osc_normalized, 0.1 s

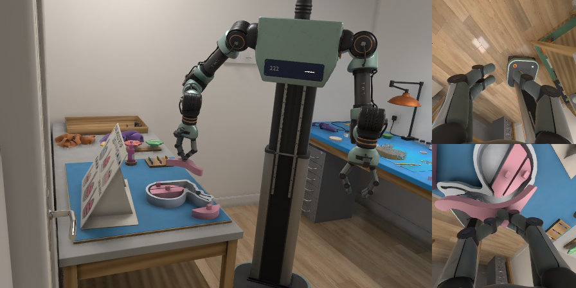R 264 -379 184, -10 -12 -99, -22 -97 14, 0, tips 0 -9 144, 12 -3 142, -12 11 147. L 443 281 235, 0 0 -100, 0 -100 0, 30, tips 0 24 146, 12 -23 147, -12 -23 147. Base. Camera 1660 158 691, -92 -27 -29, -30 95 8

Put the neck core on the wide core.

[-0.053, -0.020, -0.114, -0.001, -0.003, -0.057, 1.00, 0.000, 0.000, 0.000, 0.000, 0.000, 0.000, 0.000, 0.000, 0.000, 0.000, 0.000, 0.000, 0.000, 0.000, 0.000, 0.53, 0.000, 0.000, 0.000, 0.000, 0.000, 0.000, 0.000, 0.000, 0.000, 0.000, 0.000, 0.000]
